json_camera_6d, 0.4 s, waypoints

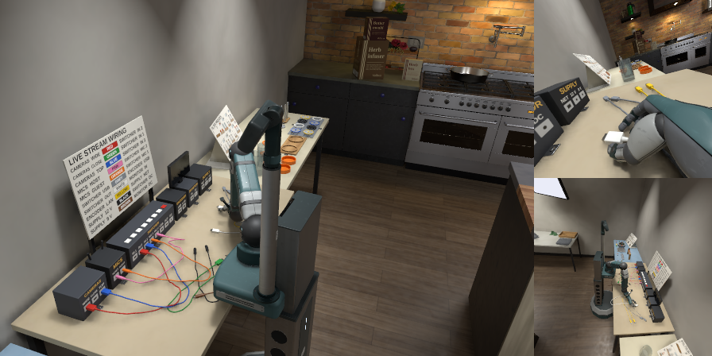R -222 151 2185, -71 21 67, 57 -38 73, 16, tips 16 26 124, 16 69 125, 6 44 74. Base. Camera 2043, 3 -88 -48
{"arm": {"position": [-0.222, 0.151, 2.185], "rotation": [-0.410, -0.900, -0.146, 0.572, -0.378, 0.728], "gripper": 0.016, "thumb": [0.016, 0.026, 0.124], "index": [0.016, 0.069, 0.125], "middle": [0.006, 0.044, 0.074]}, "base": [0.000, 0.000, 0.000]}

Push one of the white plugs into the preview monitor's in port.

{"arm": {"position": [-0.222, 0.151, 2.185], "rotation": [-0.409, -0.900, -0.147, 0.571, -0.378, 0.729], "gripper": 0.009, "thumb": [0.016, 0.031, 0.124], "index": [0.016, 0.063, 0.125], "middle": [0.006, 0.044, 0.074]}, "base": [0.000, 0.000, 0.000]}
